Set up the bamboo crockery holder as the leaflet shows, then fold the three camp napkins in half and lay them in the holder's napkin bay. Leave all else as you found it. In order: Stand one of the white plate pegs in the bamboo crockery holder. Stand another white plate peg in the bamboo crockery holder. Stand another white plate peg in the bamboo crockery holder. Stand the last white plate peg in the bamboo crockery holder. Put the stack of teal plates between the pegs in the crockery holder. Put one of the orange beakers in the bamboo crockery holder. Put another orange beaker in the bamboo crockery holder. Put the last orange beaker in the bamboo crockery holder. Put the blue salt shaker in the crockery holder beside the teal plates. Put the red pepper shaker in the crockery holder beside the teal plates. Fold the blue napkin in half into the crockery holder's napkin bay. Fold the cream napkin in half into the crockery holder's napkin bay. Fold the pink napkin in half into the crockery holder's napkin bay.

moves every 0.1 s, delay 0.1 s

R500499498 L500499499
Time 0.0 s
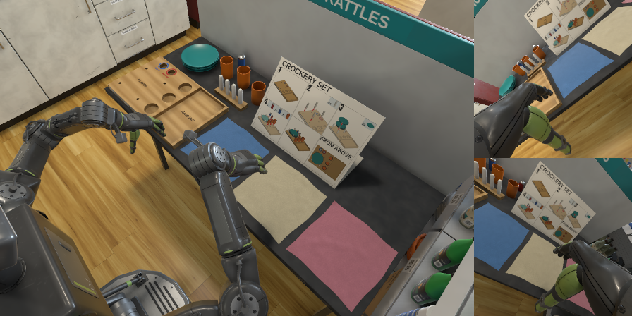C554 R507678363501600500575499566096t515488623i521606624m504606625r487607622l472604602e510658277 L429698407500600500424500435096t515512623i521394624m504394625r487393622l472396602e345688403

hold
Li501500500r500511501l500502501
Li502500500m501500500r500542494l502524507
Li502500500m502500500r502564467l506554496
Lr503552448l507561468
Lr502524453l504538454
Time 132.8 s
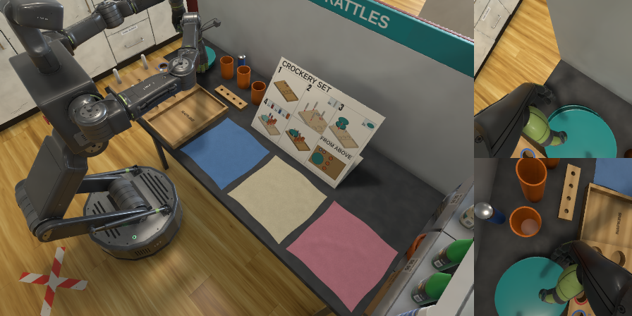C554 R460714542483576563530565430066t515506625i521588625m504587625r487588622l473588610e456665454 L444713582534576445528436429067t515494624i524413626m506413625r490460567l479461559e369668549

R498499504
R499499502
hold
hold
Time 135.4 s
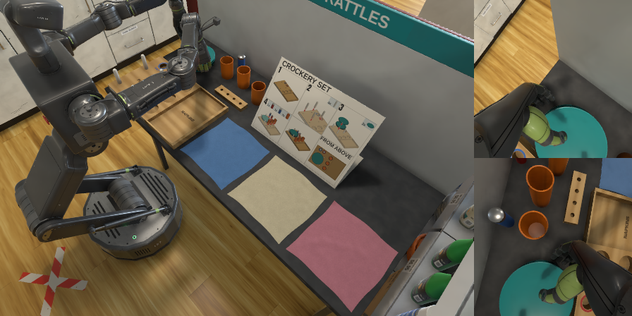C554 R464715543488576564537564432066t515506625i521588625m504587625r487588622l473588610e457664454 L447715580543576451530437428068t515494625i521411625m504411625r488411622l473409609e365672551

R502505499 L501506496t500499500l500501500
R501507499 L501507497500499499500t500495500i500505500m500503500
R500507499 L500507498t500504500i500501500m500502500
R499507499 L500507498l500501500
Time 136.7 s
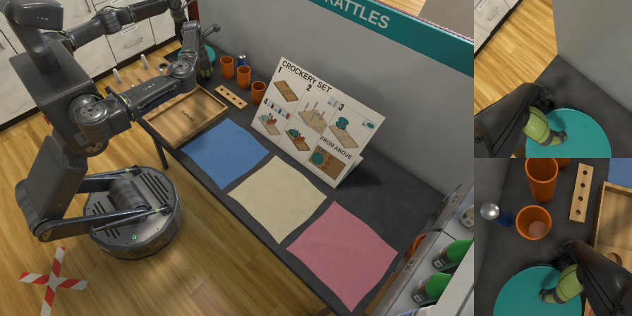C554 R464723544489575565537564432066t515506625i521588625m504587625r487588622l473588610e456668454 L448723579545575452530436429067t515494625i521412625m504412625r488412622l472410609e364677551

L500499498
R499501499 L501501497
R499502500500500499500 L501502496
R499502500 L501502496501501500500
R499501501 L501501496
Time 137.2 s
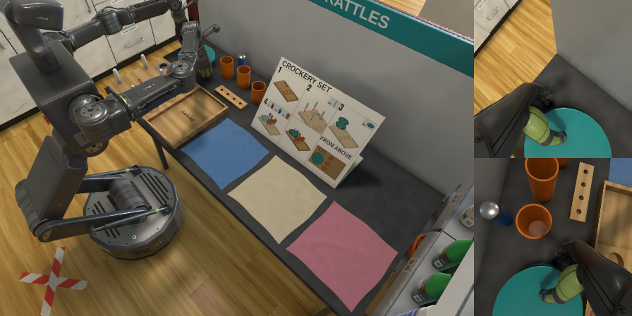C554 R464723544490575565538563432066t515506625i521588625m504587625r487588622l473588610e456669455 L449724578545575452530437429067t515494625i521412625m504412625r488412622l472410609e364677551

R498501501 L501500495
R498500502 L501499494
R498499502 L501499494e501497500
R497499502 L501499495
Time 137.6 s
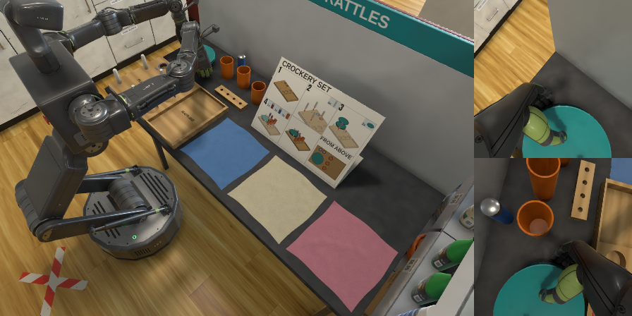C554 R464724546490576565538563432066t515506625i521588625m504587625r487588622l473588610e454669456 L449724576544576452530437428067t515494625i521412625m504412625r488412622l472410609e364677551

R497499502 L501498495
R497499502 L500499494
R498498502 L500499494
R498498502 L501498495
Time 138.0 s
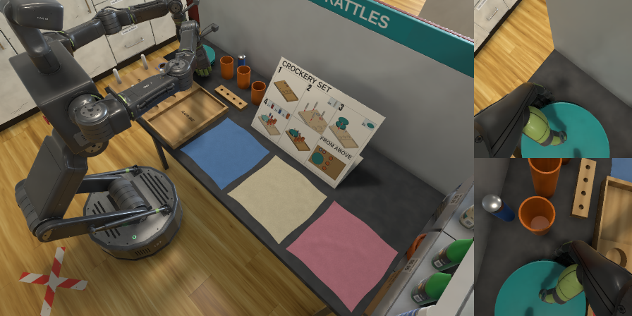C554 R462724547490576565538563432066t515506625i521588625m504587625r487588622l473588610e452669458 L450724574544576452530437428067t515494625i521412625m504412625r488412622l472410609e363677551

R497498503 L501498494
R497499502 L501498494
R498499501 L501499495
R500499498l499501500 L500498498i500502500
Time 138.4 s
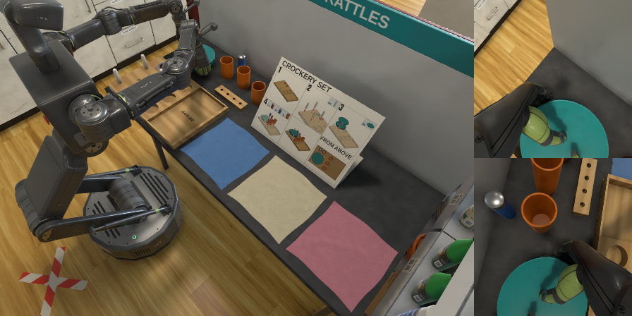C554 R462724549490576565538563432066t515506625i521588625m504587625r487588622l473588609e450669459 L450724573544576452530437428068t515494625i521411625m504412625r488412622l472410609e364678551

hold
Rl499502499
Li501502500
Li501503500
Rl500501500
Rl500501500
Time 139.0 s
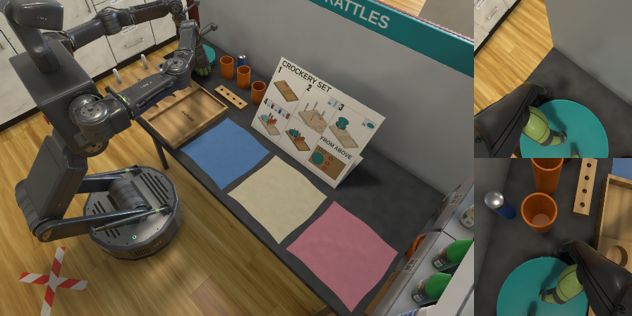C554 R462724549490576565538563432066t515506625i521588625m504587625r487588622l473588610e451669459 L450724573544576452529437428067t515494625i522412625m504412625r488412622l472410609e364677551

R499497499 L500498499
R499496499l500502499 L500496498500499500500i499502500
R499495499501499500500 L500494498
R499493499l499502499 L500493498
R499492499l499501500 L500493497
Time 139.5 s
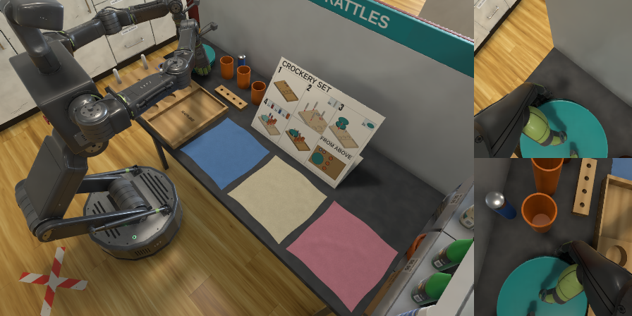C554 R461723549489575565539563433067t515506625i521588625m504588625r487588622l473589609e451668459 L450723573545576452530437429067t515494625i521413625m504412625r488411622l472410609e364677551

R499492499500500501500 L500492497
R499492499l499502499 L500492498
R499492499 L500492498
R500493498 L500493498
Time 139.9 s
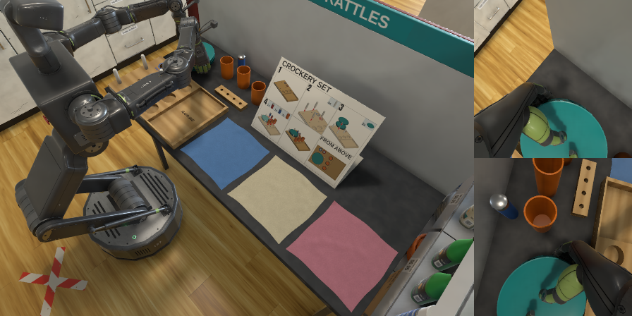C554 R461721549489575565538564433067t515506625i521588625m504589625r487589622l472590609e451667459 L451721573545575452530437429067t515494625i521413625m504412625r488411622l472410609e364676551

R500495498 L499494497
R500496499 Li500502501
R499497499m500498500 Lm500501501r500502500
L500498499
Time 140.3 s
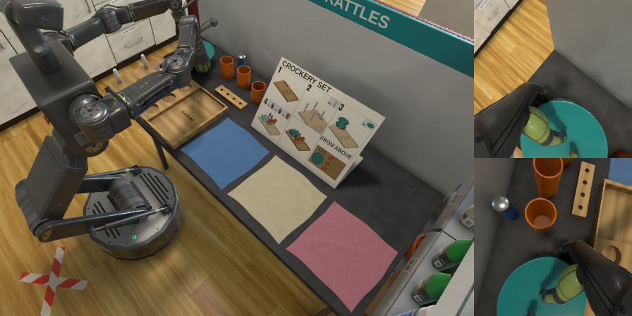C554 R462719549489575565538564433067t515506625i521588625m504589625r487589622l472590609e451667459 L450719573545576452530437429067t515494625i521412626m504412625r488411622l472410609e364675551

Li500502500
Rm500498500 Lm500502500r499503500
Rl500502499
hold
R499496498l499503498 L499496497
